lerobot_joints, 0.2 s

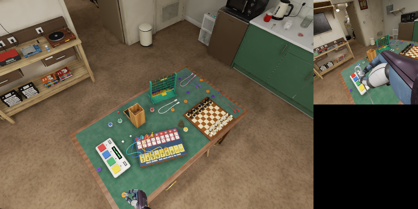R joints 133 72 -81 84 99 -78 70, 476 -352 562, 44 69 -57, 84 -54 0, 1, tips 13 31 105, 13 51 106, 6 37 55, -8 35 49, -18 34 44. Torso joints 602. Base. Camera 306 -438 1472, 56 -16 -81, -28 -96 0
{"j1.pos": 133.4, "j2.pos": 72.4, "j3.pos": -80.8, "j4.pos": 84.3, "j5.pos": 98.5, "j6.pos": -78.5, "j7.pos": 69.6, "grip.pos": 1, "thumb_x.pos": 12.8, "thumb_y.pos": 30.6, "thumb_z.pos": 104.6, "index_x.pos": 12.9, "index_y.pos": 50.7, "index_z.pos": 106.4, "middle_x.pos": 5.7, "middle_y.pos": 37.3, "middle_z.pos": 55.0, "ring_x.pos": -8.1, "ring_y.pos": 35.1, "ring_z.pos": 48.5, "little_x.pos": -18.5, "little_y.pos": 34.3, "little_z.pos": 43.9, "t1.pos": 601.9, "forward.pos": 0.0, "left.pos": 0.0, "turn_left.pos": 0.0}

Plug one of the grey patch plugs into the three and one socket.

{"j1.pos": 133.3, "j2.pos": 72.3, "j3.pos": -80.9, "j4.pos": 84.2, "j5.pos": 98.5, "j6.pos": -78.4, "j7.pos": 69.6, "grip.pos": 0, "thumb_x.pos": 14.1, "thumb_y.pos": 38.6, "thumb_z.pos": 102.2, "index_x.pos": 14.0, "index_y.pos": 42.3, "index_z.pos": 104.0, "middle_x.pos": 5.7, "middle_y.pos": 37.3, "middle_z.pos": 55.1, "ring_x.pos": -8.1, "ring_y.pos": 35.0, "ring_z.pos": 48.6, "little_x.pos": -17.8, "little_y.pos": 35.1, "little_z.pos": 43.7, "t1.pos": 601.9, "forward.pos": -7.5, "left.pos": -7.5, "turn_left.pos": 0.5}
